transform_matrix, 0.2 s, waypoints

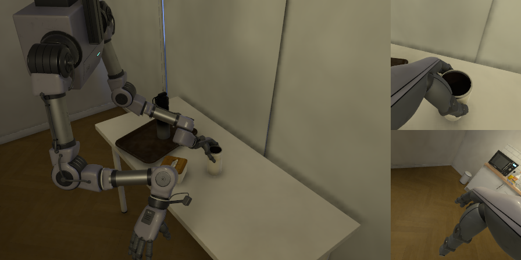R 356 -473 1016, 9 -5 -99, -47 -88 0, 96, tips 15 -12 123, 26 105 124, 5 106 125, -16 106 122, -40 102 103. L 528 233 834, 60 -16 -78, -26 -97 0, 64, tips 15 -6 124, 24 -85 126, 5 -87 125, -14 -85 122, -36 -84 109. Base. Camera 511 -1158 1923, -5 83 -56, 100 6 0
right matrix: 0.879 -0.467 0.092 0.356 -0.464 -0.884 -0.049 -0.473 0.104 0.000 -0.995 1.016; gripper: 0.096; thumb: 0.015 -0.012 0.123; index: 0.026 0.105 0.124; middle: 0.005 0.106 0.125; ring: -0.016 0.106 0.122; little: -0.040 0.102 0.103
left matrix: 0.757 -0.258 0.601 0.528 -0.201 -0.966 -0.161 0.233 0.622 0.001 -0.783 0.834; gripper: 0.064; thumb: 0.015 -0.006 0.124; index: 0.024 -0.085 0.126; middle: 0.005 -0.087 0.125; ring: -0.014 -0.085 0.122; little: -0.036 -0.084 0.109
base: 0.000 0.000 0.000

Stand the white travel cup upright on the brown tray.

right matrix: 0.880 -0.467 0.092 0.357 -0.464 -0.884 -0.048 -0.473 0.104 -0.001 -0.995 1.016
left gripper: 0.046; thumb: 0.016 -0.034 0.121; index: 0.023 -0.073 0.125; middle: 0.005 -0.079 0.124; ring: -0.014 -0.082 0.122; little: -0.036 -0.082 0.109
